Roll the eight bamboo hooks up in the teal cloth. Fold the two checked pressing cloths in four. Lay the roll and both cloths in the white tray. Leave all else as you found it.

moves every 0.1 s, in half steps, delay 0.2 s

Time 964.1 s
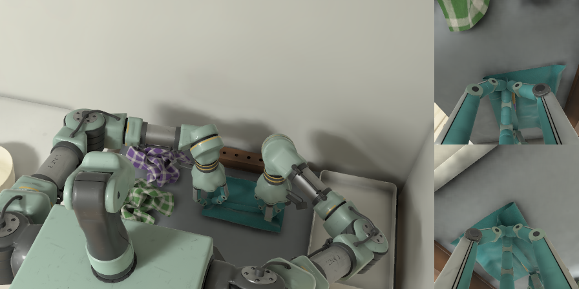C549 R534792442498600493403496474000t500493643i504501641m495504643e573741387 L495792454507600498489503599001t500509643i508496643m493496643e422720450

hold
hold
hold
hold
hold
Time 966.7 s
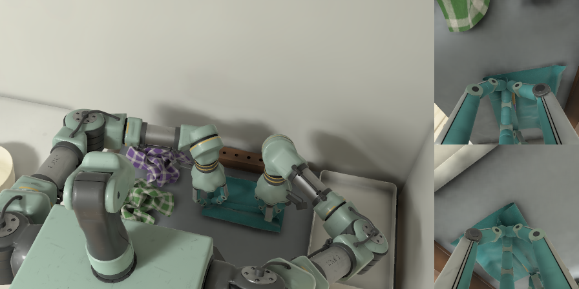C549 R534792442498600493403496474000t500493643i504501641m495505643e573741387 L495793454507600498489503599001t500509643i508496643m493496643e422720450

hold
hold
hold
hold
hold
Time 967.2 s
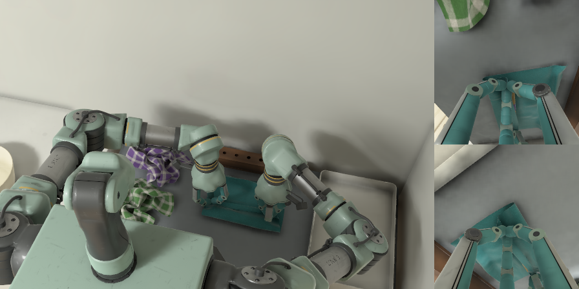C549 R534792442498600493403496474000t500493643i504501641m495505643e573741387 L495793454507600498489503599001t500509643i508496643m493496643e422720450

hold
R498498500t500517490i481490486m521487483 L498498500
R498498502t500515490i482491487m519487484
R500498502t500512494i487494492m514490490 L498498502t500485491i478512484m521513484
R500498504t500508496i491496495m510492493 Lt500487493i481511487m519511487
R500496504t500507497i493497497m508494495 L498498502t500489494i483509489m516509489
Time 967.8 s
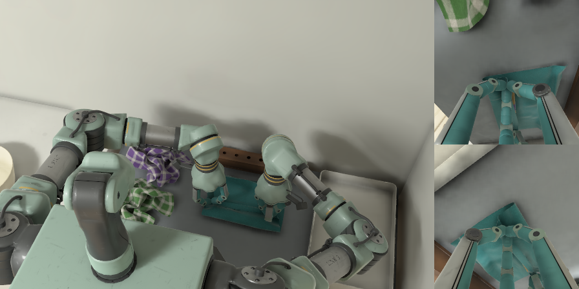C549 R534792442498600493403496474000t500492643i505501641m495505643e573741387 L495793454507600498489503599001t500509643i508496644m493496643e422720449

R500496504t500501499i499501501m502497499 L498498502t500496499i492504496m507504496
R500496504t500493501i508506504m493503502 L498498504t500506502i504497501m495497501
R500496504t500493502i507506504m493503503 L498498504t500506503i505496503m494496503
R500496506t500492502i509507504m491505503 L500498506t500510503i509494503m490494503
R502496508t500497501i504503502m496502502 L500496506t500504501i505497502m495497502
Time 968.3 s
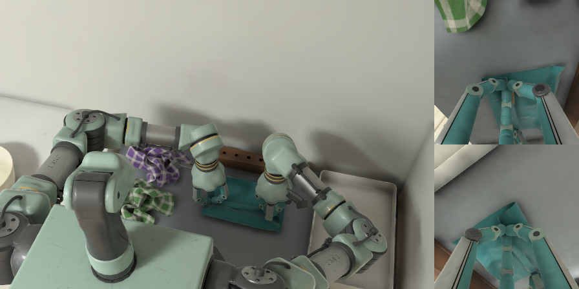C549 R535792443498600493403496474009t500486645i510506645m490506645e573741388 L495793455507600498489503599009t500514645i510494645m490494645e422720449

R502496510t500496500i504502500m496502500 L500494508t500503500i504498500m495498501
R501494512t500499500i501500500m499500500 L500494510t500500499i501500500m498499501
R501492512t500497500i503502500m497501500 L499494512t500502500i502499500m497499500
R503492514t500499500i502501500m498501500e488504509 L499494514t500501500i501499500m499500500
R503490514t500498500i503502500m497502500 L499492514t500502501i502499500m498499500
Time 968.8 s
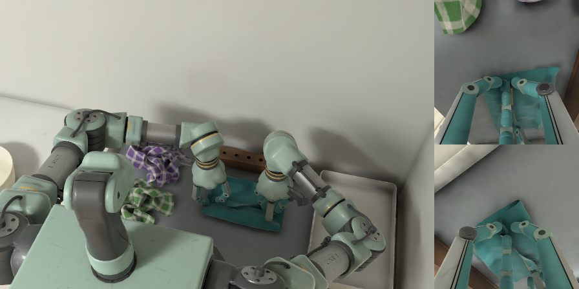C549 R535792445498600493403496474021t500481646i515509646m484509646e572741389 L495792457507600498489503599022t500519646i516491647m483490647e423720449

R503492514t500499500i501501500m499501500 L499490514t500501500i501499500m499500500
R503490512t500498500i502501500m498501500 L499490512t500502500i502499500m498499500
R503488512 L500488510t500501500i500499500m499500500
R503486512t500498500i502501500m498501500 L500486510t500502500i502499500m498499500
R502484510 L500484510t500501500i501500500m499499500
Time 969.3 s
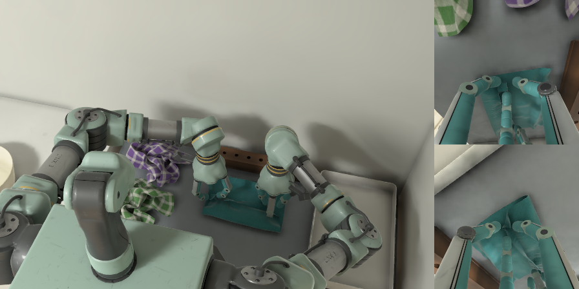C549 R536791448498600493403496474026t500479646i518511646m482511646e570740391 L496791460507600498489503599026t500521647i518490647m482490647e423718450

R502482510t500498500i502501500m498501500 L498482510t500502500i502499500m498498500
R502478510 L498480508t500501500i501500500m500499500
R502476510t500498500i502501500m498501500 L498478508t500503500i502498500m498499500
R502476510 L500476508t500501500i501499500m499500500
R502474508t500498500i502501500m498501500 L500474508t500502500i502498500m498499500
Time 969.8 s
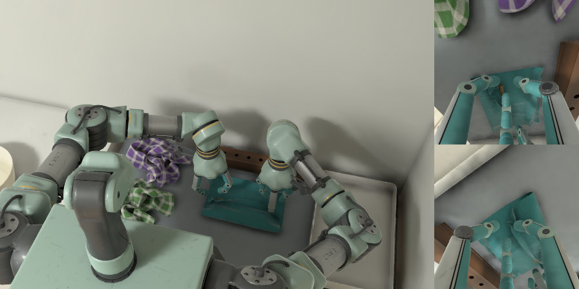C549 R537787451498600493403496474032t500476646i521512646m479512647e570738393 L496788462507600498489503599031t500524647i520489647m480488647e424716450

R502472508 L500472508i502499500m498499500
R500476506 L500476506
L498484502t500501500
hold
hold
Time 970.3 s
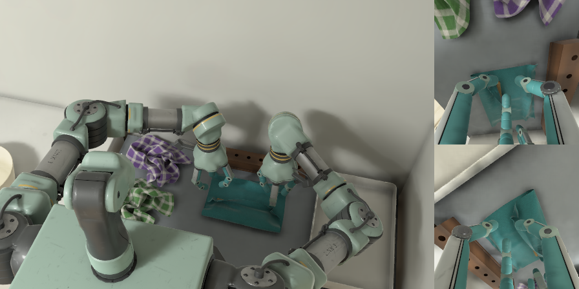C549 R538783453498600493403497474036t500474646i522513647m478513647e571734395 L496784464507600498489503599035t500526647i522487647m478487647e424713451

R498496498
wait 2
R496496498502500500500 L498498498502498500500
R490498490506500498500 L498498492502490498500
R483500483512500497500 L501498486502480498500
R477502477516500495500 L501498480502474496500
R475502477518500495500 L501498480502470496500
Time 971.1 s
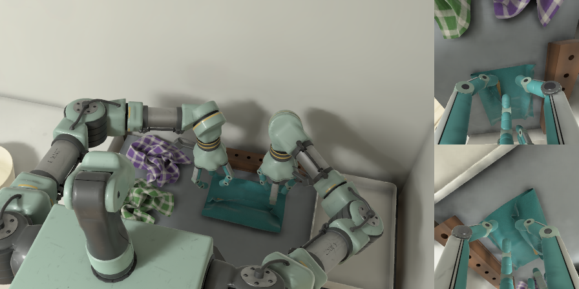C549 R537783453499600494403497474036t500474646i522513647m477513647e571735394 L496784464507600499486502599036t500526647i523487647m477487647e423713451

R477504479518500495500 L501500480502470496500
R479504483518498497500 L501500482502470496500
R481506487518498497500 L503500482502470494500
R484506489516498497500e493532480 L503500482502470494500
R486508493512500497500e491528488 L505500482502470494500
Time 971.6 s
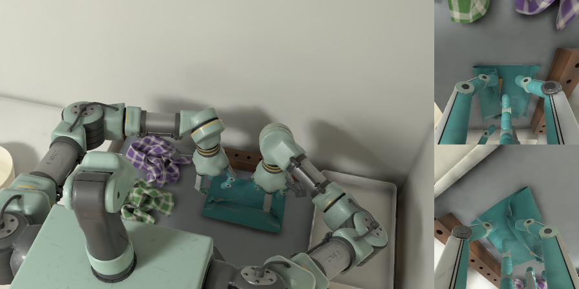C549 R533784449502600508404504474036t500474646i522513647m477513647e573740389 L497784460510599502464501593036t500526647i523487647m477487647e422716450

R490510498 L505500484502470496500
R490512502 L505500486502470496500
R492514502 L507500486502470496500
R494512504 L507502488502470496500
R496512504 L509502488502470496500
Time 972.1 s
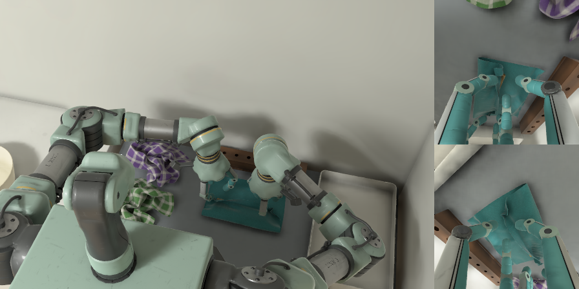C549 R531787449504599514404507474036t500474646i522513647m477513647e572744387 L499784457512599506445501583036t500526647i523487647m477487647e421719450

R498508506 L508502490502470496500
R500506508 L508502492504472496500
R501502514 L508504494502480496500
R503502518 L510506494
R505500520 L512508495
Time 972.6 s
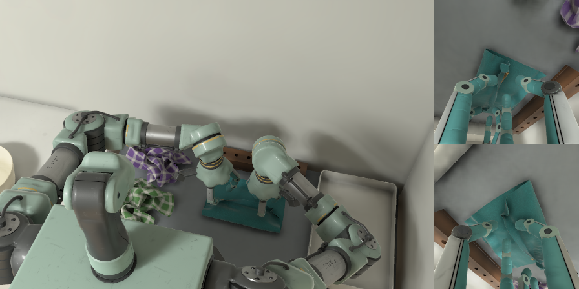C549 R531790450503599514404507474036t500474646i522513647m477513647e570745387 L501785456513599511429502571036t500526647i523487647m477487647e423722449

R505502518 L514510495
R503502514 L514512495
R504506510 L512514495
R504508508 L510512494
R504510506 L506510496
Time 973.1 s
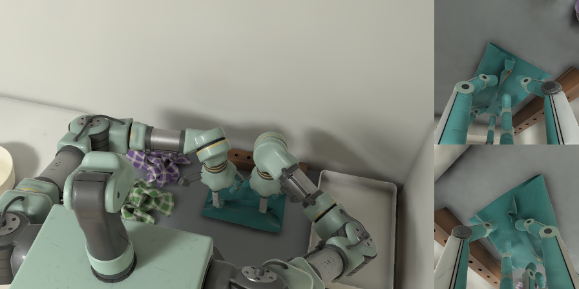C549 R532791454503599514404507474036t500474646i522513647m477513647e568746389 L504788455513599511428502570036t500526647i523487647m477487647e426724448

R504510506 L504506502
R504506506 L502504510
R506502508 L503502520
R508496510 L503500526
R509492512 L503500528
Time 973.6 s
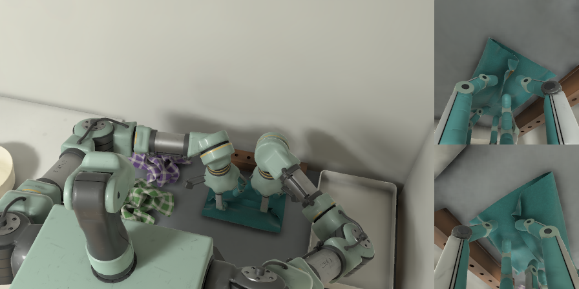C549 R534793456503599514404507474036t500474646i522513647m477513647e567747389 L505790456513599511428502570036t500526647i523487647m477487647e427725447

R511488515 L501500526
R511488517 L493500520
R509486516500500500500 L485498515
R507490514498500500500 L475498513
R505490514496500502500 L469498511
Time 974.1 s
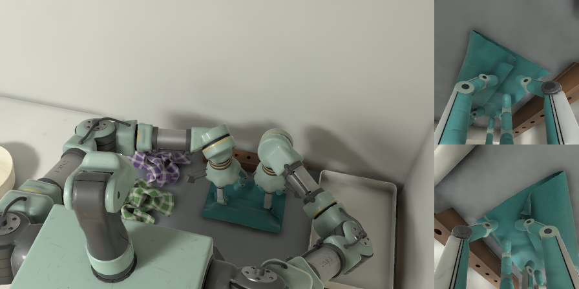C549 R536792459503599513404507474036t500474646i522513647m477513647e567745390 L505791462513599511428502570036t500526647i523487647m477487647e428725447

R505494514494500502500 L469498511
R505494516492500502500 L476500509
R503494514492500502500 L484502509
R503494514492500502500 L492504510
R502494510494500502500 L495506512
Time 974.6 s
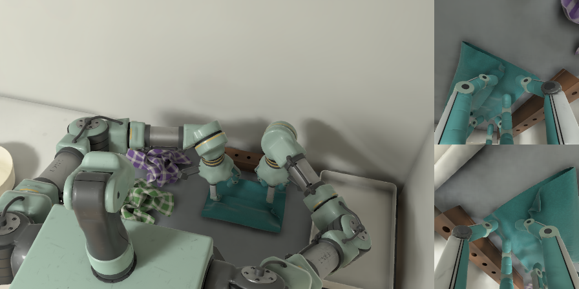C549 R538791463502600509404504473036t500474646i522513647m477513647e565743394 L500791464513599511428502570036t500526647i523487647m477487647e423725448

R502494506494500502500 L497508514
R500496502496500500500 L499508514
L501506516
L503500514498500502500
L503496514498500504500
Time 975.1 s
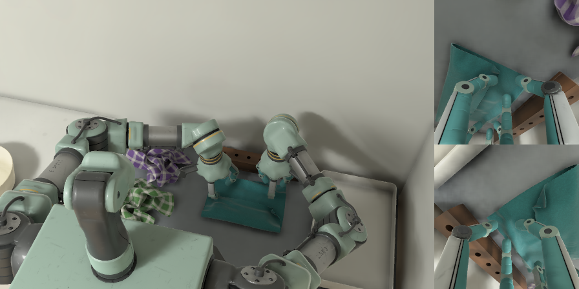C549 R538791464501600505404503473036t500474646i522513647m477513647e564742396 L500793467513599511428502570036t500526647i523487647m477487647e424726448

L503494514496500506500
L503492514496500508500
L503492514494500508500
L503490514494500508500
L503488514494500508500
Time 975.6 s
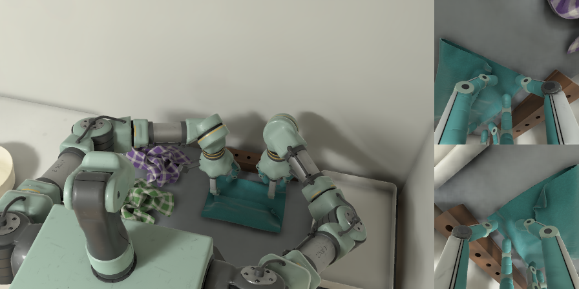C549 R538791464501600505404503473036t500474646i522513647m477513647e564742396 L501793470510599508428501570036t500526647i523487647m477487647e429723447

L503484512496500508500
L502486508
hold
hold
hold
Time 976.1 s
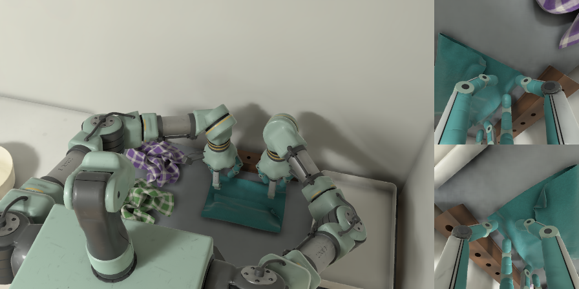C549 R538791464501600505404503473036t500474646i522513647m477513647e564742396 L502791473505600505428500570036t500526647i523487647m477487647e434721446

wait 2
R498500500498500500500 L498502500498500500500
R498506500 L498506500496500502500
R498508500496500502500 L498508500
R498510500496500502500 L498510500496502502500
R500510500496500502500 L498510498496502502500
